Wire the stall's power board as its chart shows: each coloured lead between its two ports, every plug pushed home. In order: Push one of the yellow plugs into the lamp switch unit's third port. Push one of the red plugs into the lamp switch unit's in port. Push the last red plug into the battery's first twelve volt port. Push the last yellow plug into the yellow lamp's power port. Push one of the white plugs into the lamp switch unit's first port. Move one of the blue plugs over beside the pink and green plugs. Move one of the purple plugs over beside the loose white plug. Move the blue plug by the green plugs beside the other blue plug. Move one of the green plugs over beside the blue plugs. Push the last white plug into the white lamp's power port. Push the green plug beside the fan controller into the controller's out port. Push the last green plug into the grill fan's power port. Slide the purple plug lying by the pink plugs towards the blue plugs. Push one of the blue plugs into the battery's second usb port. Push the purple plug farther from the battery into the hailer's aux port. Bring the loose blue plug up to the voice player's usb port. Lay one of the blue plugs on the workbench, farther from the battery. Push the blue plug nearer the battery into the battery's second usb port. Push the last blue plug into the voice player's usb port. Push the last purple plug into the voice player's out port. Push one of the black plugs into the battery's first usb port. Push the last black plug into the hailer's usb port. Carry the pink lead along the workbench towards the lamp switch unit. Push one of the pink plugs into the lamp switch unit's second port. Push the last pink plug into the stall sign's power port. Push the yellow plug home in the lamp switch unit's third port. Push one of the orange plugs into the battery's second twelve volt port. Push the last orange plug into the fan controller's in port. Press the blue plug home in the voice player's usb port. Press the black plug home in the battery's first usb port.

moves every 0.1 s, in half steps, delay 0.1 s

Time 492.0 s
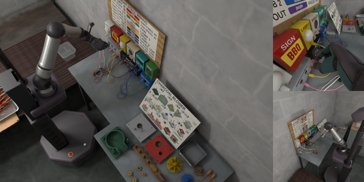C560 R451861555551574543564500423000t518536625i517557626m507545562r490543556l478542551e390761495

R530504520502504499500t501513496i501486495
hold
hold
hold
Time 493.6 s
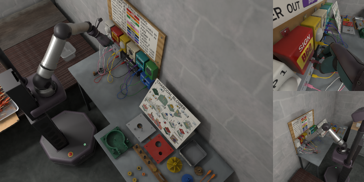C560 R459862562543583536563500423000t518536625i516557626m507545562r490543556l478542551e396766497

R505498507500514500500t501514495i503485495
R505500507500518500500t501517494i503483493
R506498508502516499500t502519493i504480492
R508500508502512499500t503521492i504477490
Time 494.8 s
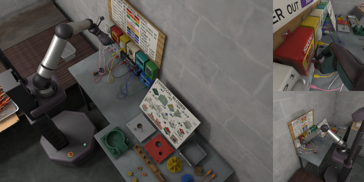C560 R460862563547583531554500416000t515537624i516558626m507545562r490543556l478542551e397770501

R506500500t508531485i507465481
R507500501
R508500503500502500500
R509500505
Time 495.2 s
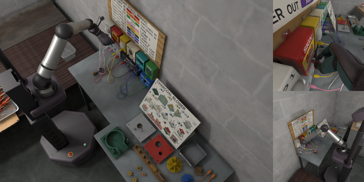C560 R460862563547583531554500416000t515537624i516557626m507545562r490543556l478542551e397770501

R509500507500504500500
R510500509
R513500510502504499500
R514500512t509532485
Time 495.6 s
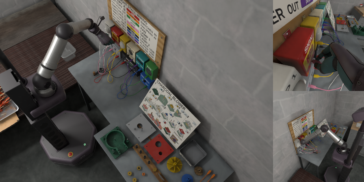C560 R460862563547583529553500415000t514538624i516558626m507545562r490543556l478542551e397771502

R514500512
Rt505532484
hold
R513502510
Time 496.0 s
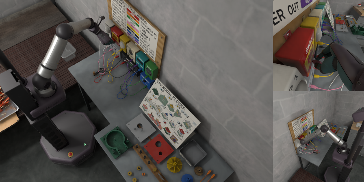C560 R461862564548583529551500414000t513538624i516558626m507545562r490543556l478542551e398772503

hold
hold
hold
hold
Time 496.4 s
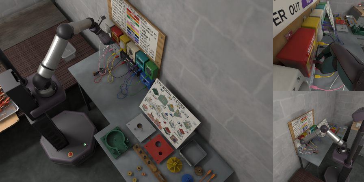C560 R462862564548583529551500414000t511539623i516558626m507545562r490543556l478542551e398773503

R503500501t506521492i505476490
R500498496t501505498i501494498
R500498494506490493500t500498500i500501500
R496498491508482488500t500496500i500503500
R486484482508482488500t501494500i500505499m500500501r500500501l500500501
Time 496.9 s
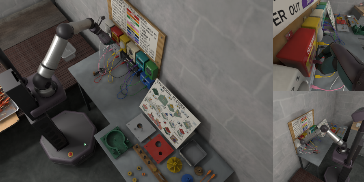C560 R462862564548582531553500415001t511537623i515561627m507545562r490543556l478542551e398772502

R471466473505488491500t503492501i500505499m500499505r500500503l501498503
R454448456t503495501i499503500m500499504r500499503l501497504
R440438438i499500500m499499507r500498507l500499504
R433438417500498500500i500499500l500499503
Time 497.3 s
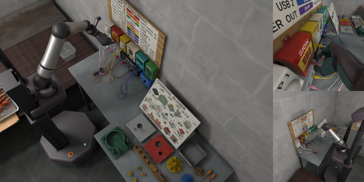C560 R457857561550579536559500419010t514529624i515566626m507544567r490542559l479539554e394765498

R433442400500496500500t501500500m500501504r500500504
R434448389m500500502r500500502l501500502
R438454383500496500500m500500502r500500502
R450458376500496500500m500500502l500500502
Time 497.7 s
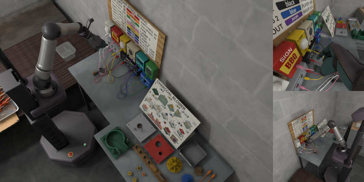C560 R447848546549578538560500420010t515529624i515565626m506543572r490541565l479539558e386753485

R467464369500496500500m500500502
R489470364502496499500l500500501
R508478362501496497500
R525484362501494497500
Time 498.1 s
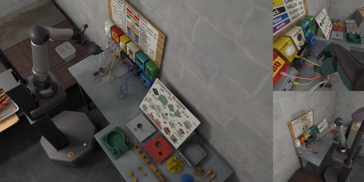C560 R442843526549578540562501422010t515529624i515565626m506543574r490540566l478539559e375744469

R536488362501494497500
R543490363503494497500
R543492365
R543492365503496497500
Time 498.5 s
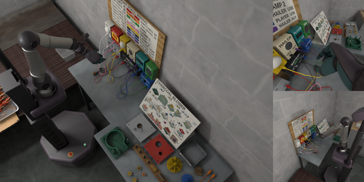C560 R448841505549576542565500424010t515529624i515565626m506543574r490541566l478539559e365740456

R543492365503496497500
R544492367503494497500
R542494372
R533496393501496497500
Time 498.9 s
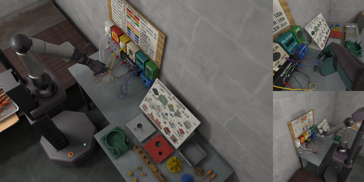C560 R455839484549575545567500426010t515529624i515565626m506543574r490541566l478539559e357740450

R525496418
R514498451
R506498474
R502500488500500500500
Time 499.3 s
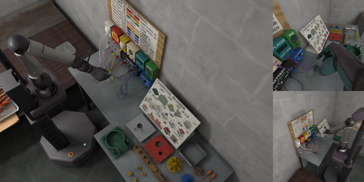C560 R459839472549574546568500427010t515529624i515565626m506543574r490541566l478539559e354740449

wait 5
R500500500
hold
hold
R483510516500496500500t500501500i500498500
R462520533498494501500
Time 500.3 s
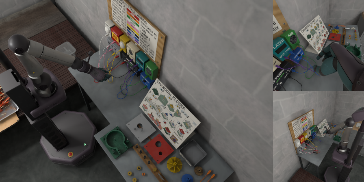C560 R459839471549574546568500427010t515529624i515565626m506543574r490541566l478539559e355740449

R432534556498488501500
R413542571497486503500
R399548581497482503500
R395550585497482503500
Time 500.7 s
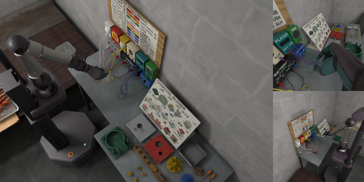C560 R451843479546575547572500430008t515530624i515563626m506543574r490541566l478539559e354740449

R393552588497482503500
R393554588497482503500
R396554589497482503500
R399556590497484503500
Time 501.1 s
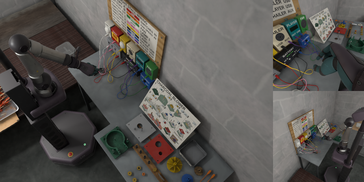C560 R434851493541577550578500437008t515530624i515563626m506543574r490541566l478539559e357740450

R405562594497486503500
R413568599
R424576603499498503500
R434580607499504503500
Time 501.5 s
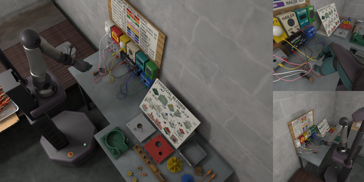C560 R419861507536578551582500443008t515530624i515563626m506543574r490541566l478539559e368742462

R446586609499508503500
R453590611500512500500
R461592609500514500500
R470592610500516500500
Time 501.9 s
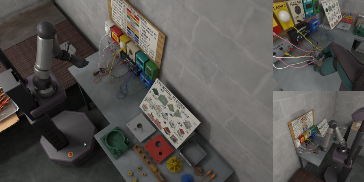C560 R410874525537579550580500440008t515530624i515563626m506543574r490541566l478539559e381753488

R493584607500518500500
R520572604500522500500
R552554593502522499500
R576540583503522501500
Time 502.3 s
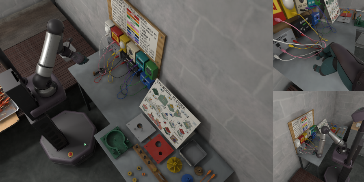C560 R408887542542579545574500433008t515530624i515563626m506543574r490541566l478539559e385769508

R592528570503522503500
R601520560506520504500
R601516545510516509500
R597512531516512513500
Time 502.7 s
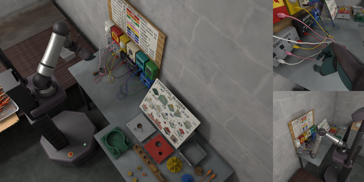C560 R420893555546579541565501424008t515530624i515563626m506543574r490541566l478539559e390778513

R591510516521508515500
R586506508525504518500
R581506501527504519500
R578504500527502519500
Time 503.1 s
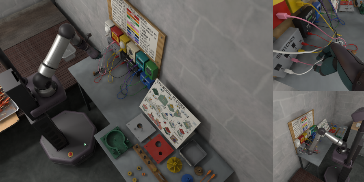C560 R435896559543578546560513421008t515530624i515563626m506543574r490541566l478539559e399780509

R576508501525502518500
R574514500521502515500
R562524503515502511500
R550530505
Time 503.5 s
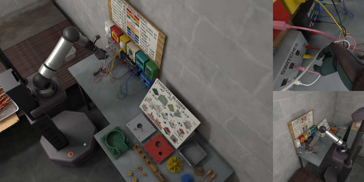C560 R447897560536575556557530423008t515530624i515563626m506543574r490541566l478539559e406780502

R540532507
R531530507
R520522502501500502500
R511512500
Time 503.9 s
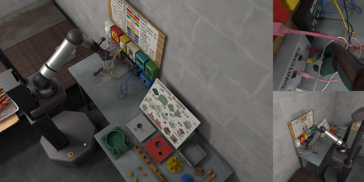C560 R454902562534574558555534424008t515530624i515563626m506543574r490541566l478539559e411784502

hold
hold
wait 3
R498498496t500505500i500494500
hold
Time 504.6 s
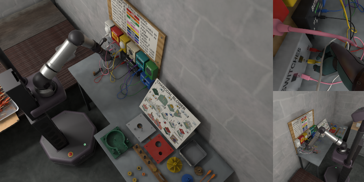C560 R456904562534574558555534424008t515530624i515563626m506543574r490541566l478539559e412786502

Rt500505500i501493500
R498498496t500505500i501493500
Rt500505500i501493499
R499496498t501504499
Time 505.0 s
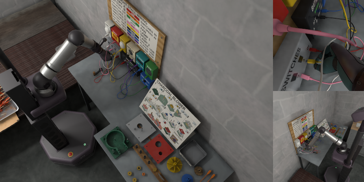C560 R455904562534574558555534424000t515535625i516556627m506543574r490541566l478539559e412786502

R495494504t502510497i502488496m500500498r500500498l501500499
R494492511t502514495i503484494m500500497r500500497l501500497
R496492512502502499500t502515495i503483494m500500497r500500497
R501494513502504499500t502515495m500500497r500500497l501500497
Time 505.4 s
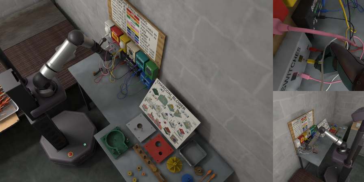C560 R455903562534574558555534424000t514537624i517553626m506543572r490540564l479539558e411786502

R505494511502506499500t502515495i503483493m500500497r500500497
R507494512502508499500i503483493m500500497r500500497l500500498
R510494513502508499500m500500497r500500497l500500498
R511492517502508499500
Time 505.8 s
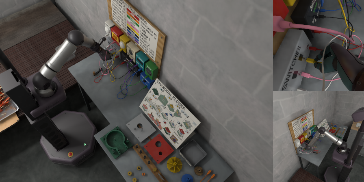C560 R454903563535574557553534422000t515539624i523550625m506543568r490540561l479539555e411786503

R512492519501506497500i496490496m500500497r500501497l500501498
R515490520501506497500m500500497
R517492519t503505499i496495498m500501498l500501499
R516494517t505507499i499493497m500501501r499501501l500501501
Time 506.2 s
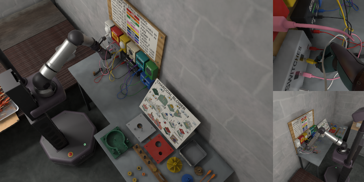C560 R454903564538574555549534420000t510542623i519548625m506543564r490541557l479540552e411787504

R517494515t507509498i501492497
Rt507510497i502490496
Rt507511497i502488495
Rt507511497i502487495r500501499l500500499
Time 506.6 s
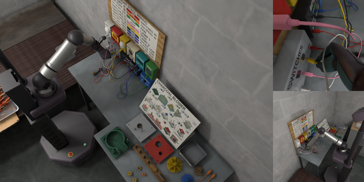C560 R454903565538575555549534419000t509542623i517549625m506544565r490542558l478541553e411788504

Rt508512496i503486494m500500499
Rt508513496i503485494m500500498r500501498
R516496508l500500499
R513500501
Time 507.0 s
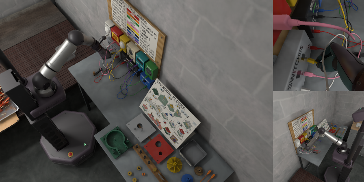C560 R454903565538575554549534419000t508543623i517548625m506545564r490543557l478541552e411788504

R511502495t508513496
R511502495i503485494m500501499
R511500500
R510498504t508514496
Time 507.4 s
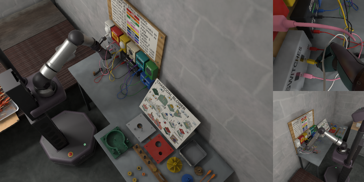C560 R455903564539574555549534420000t508543623i517547624m506545563r490543556l478541551e411788504

R512496508
Rl501501499
R513494510r500500499
R514494512
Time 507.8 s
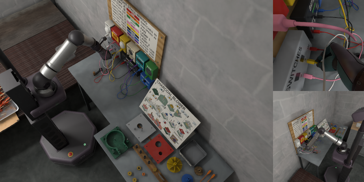C560 R455904564538574555549534419000t508544623i517548625m506545563r490543556l478542551e411788504

R514494514
hold
hold
hold
R506496504502500499500
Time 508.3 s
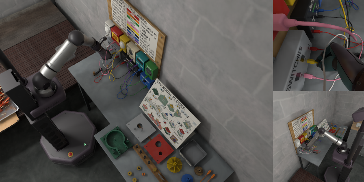C560 R455904564538575554548534419000t507545623i517548625m506545563r490543556l478542550e411789504

R501498497502498499500t508506498i501492496m500499503r500499502l500499501
R500498496502490499500t507494500i499506500m500499506r500498507l501499503
R498496494502482499500t507485501i498515501m500499510r500498506l501498507
R489482489502484499500t508485502i498515501m500499508l500498505
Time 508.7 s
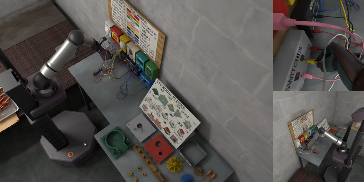C560 R455904564537574556551534421000t509542623i517551624m506544567r490541560l479541553e411788504

R473468483499490498500t505488502r500500502l500499502
R449460482493494494500t501496500m500500502r500500502l500500502
R426462483484496487500r500500502
R407470485475496482500t499501500r500500502
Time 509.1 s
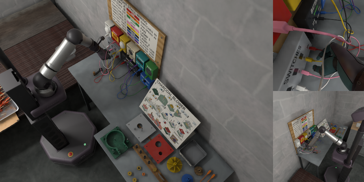C560 R451900562535574557556532424010t516529624i515564625m506544574r490540564l478540558e410783502

R397476487471496477500r500500502l500500501
R389480483468496476500
R388480480470494476500
R381478465474492480500l501499501
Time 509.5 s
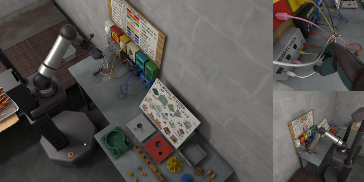C560 R435896560542578546561513422010t515529625i515564625m506544575r490540566l478540559e400780508

R382474450483488485500
R380470435490486491500
R383464423496482495500
R399450414498482496500
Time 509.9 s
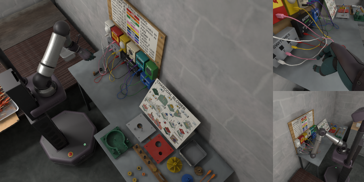C560 R416892552546578542566501425010t515529625i515564625m506544575r490540566l479539560e390777512

R419432408499484498500
R449410409501488497500
R476394410502492499500
R497386415504494498500
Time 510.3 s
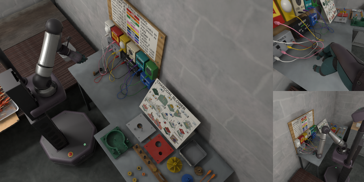C560 R404881539543578546572500431010t515529625i515564625m506544575r490540566l479539560e383766505

R507386419
R508402432501496497500
R506424448501498497500
R504454468
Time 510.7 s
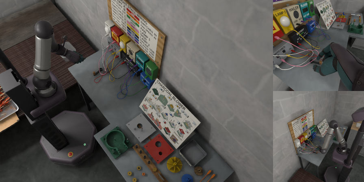C560 R405864527543577548574500433010t515529625i515564625m506544575r490540566l479539560e377750485

R504476483
hold
hold
hold
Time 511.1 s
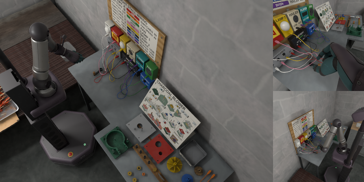C560 R405860524543576548574500433010t515529625i515564625m506544575r490540566l479539560e373746477

hold
hold
hold
R500498496
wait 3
B500499500
B496493500
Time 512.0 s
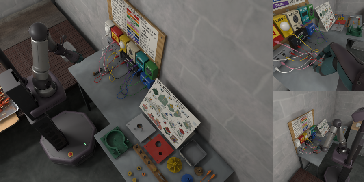C560 R405860524543576548574500433010t515529625i515564625m506544575r490540566l479539560e373746476

B489482500
B481468500
B475457500
B471450501
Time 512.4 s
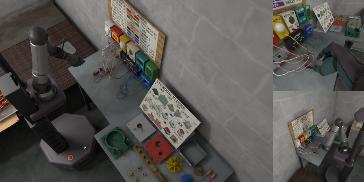C560 R406860514543576548574500433010t515529625i515564625m506544575r490540566l479539560e374746468

B469448501
B470450501
B474456500
B479465500
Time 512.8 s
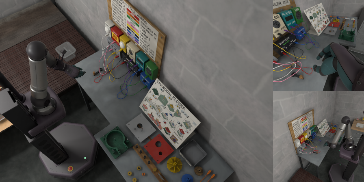C560 R409860489543576548574500433010t515529625i515564625m506544575r490540566l479539560e377746444

B486477500
B494490500
B500494500
B501489500
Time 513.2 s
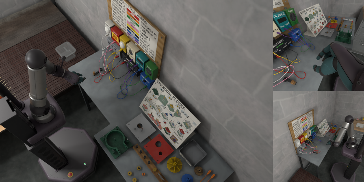C560 R411860479543576548574500433010t515529625i515564625m506544575r490540566l479539560e378746431

B500479500
B500468500
B500459500
B500452500
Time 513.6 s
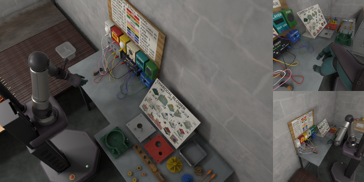C560 R417860472543576548574500433010t515529625i515564625m506544575r490540566l479539560e383746425

B500446501
B500440501
B500435500
B500431500
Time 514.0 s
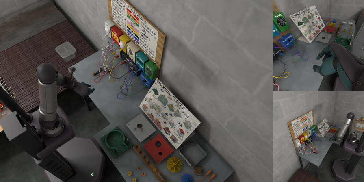C560 R431860454543576548575500433010t515529625i515564625m506544575r490540566l479539560e397746408

B500429500
B500428501
B500428501
B500429501
